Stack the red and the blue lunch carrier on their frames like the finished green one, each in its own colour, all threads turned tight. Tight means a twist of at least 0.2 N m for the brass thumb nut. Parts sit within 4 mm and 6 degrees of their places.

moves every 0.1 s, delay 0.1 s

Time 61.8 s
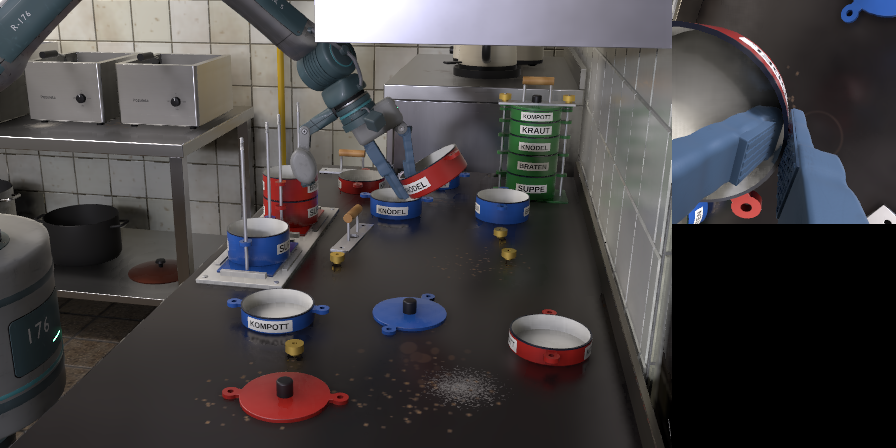C518 R528587568552585487415552501003e420479550

R462461520505515512500
R462467528507517513500
R462475537508520513500
R464481543508522512500
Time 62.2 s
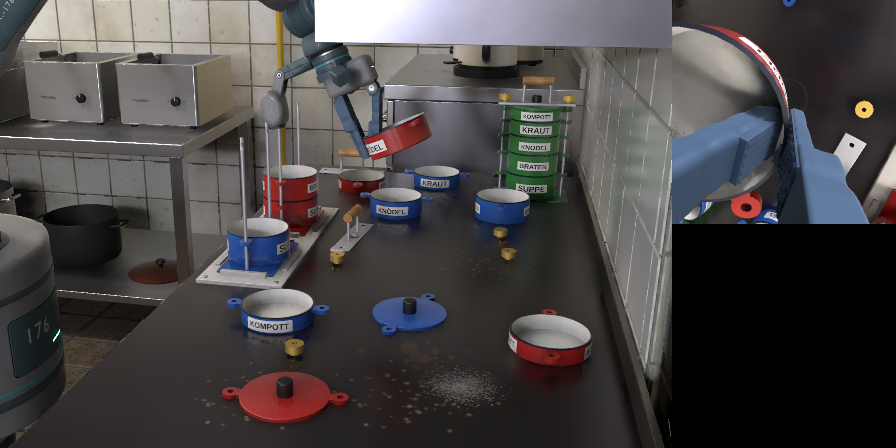C518 R513572576536592484411539524003e411472552

R467482547508523512500
R470480549509523512500
R473478549510522512500
R477478546510521510500
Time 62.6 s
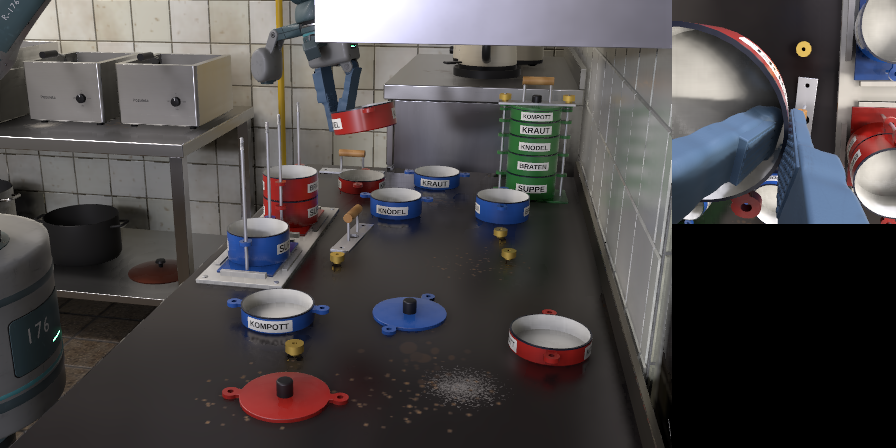C518 R500565594516598486419521555003e410474559

R480480540510519509500
R485484531509514506500
R489488522506509504500
R494493511503505502500
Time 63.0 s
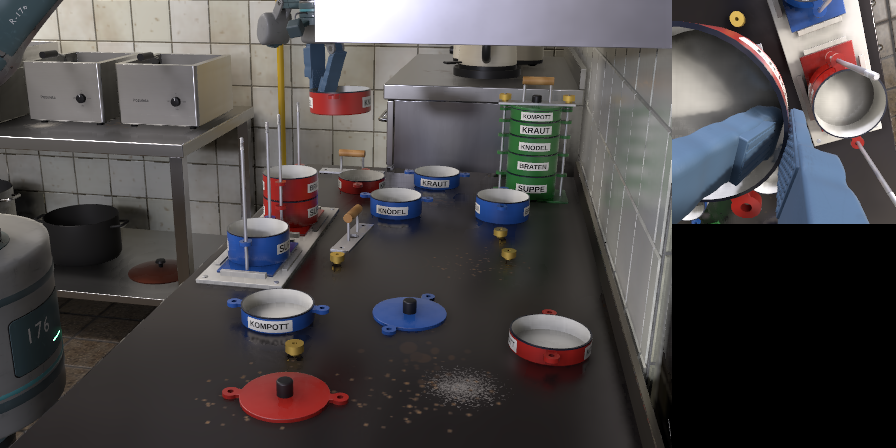C518 R492558611502600496435504576003e411477563

hold
R499498500
hold
R498498501
